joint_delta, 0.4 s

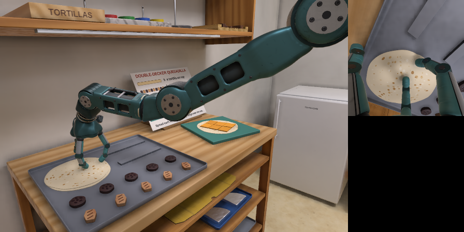R joints -17 53 45 -15 -60 -156, 683 160 22, 0 0 -100, -100 6 0, 95, tips 0 -102 144, 28 16 152, -28 16 152. Torso joints 657. Base. Camera 13 546 384, 59 -76 -28, -79 -61 -3

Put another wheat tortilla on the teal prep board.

R500503490499506502483t500499500i487493502m512493502 B500500500
